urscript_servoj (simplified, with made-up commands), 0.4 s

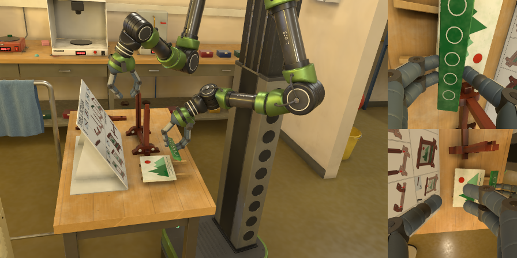R joints -36 11 114 -22 -100 -153, 450 2 294, -15 -8 -99, -99 3 15, 26, tips 0 -22 146, 12 21 147, -12 21 146. L joints -61 -34 114 -59 -54 -103, 295 79 103, 33 -1 -94, 93 -15 33, 24, tips 0 19 144, 12 -22 146, -12 -22 146. Torso joints 780. Base. Camera 704 1096 721, -39 -81 -45, -91 40 8
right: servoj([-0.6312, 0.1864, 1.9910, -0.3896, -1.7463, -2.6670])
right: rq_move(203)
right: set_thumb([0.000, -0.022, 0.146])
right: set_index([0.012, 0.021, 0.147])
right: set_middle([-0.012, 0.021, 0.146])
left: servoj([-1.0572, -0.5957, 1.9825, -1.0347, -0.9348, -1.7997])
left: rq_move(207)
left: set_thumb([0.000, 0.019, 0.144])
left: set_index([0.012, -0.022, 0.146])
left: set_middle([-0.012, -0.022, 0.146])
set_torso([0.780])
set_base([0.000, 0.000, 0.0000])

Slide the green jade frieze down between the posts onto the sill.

right: servoj([-0.6400, 0.2392, 1.7871, -0.2640, -1.6940, -2.4930])
right: set_thumb([0.000, -0.022, 0.145])
left: servoj([-1.1658, -0.5498, 1.8878, -1.4672, -1.0410, -1.4767])
left: rq_move(238)
left: set_thumb([0.000, -0.007, 0.132])
left: set_index([0.012, 0.001, 0.137])
left: set_middle([-0.012, 0.002, 0.138])
set_base([0.000, 0.000, -0.0001])
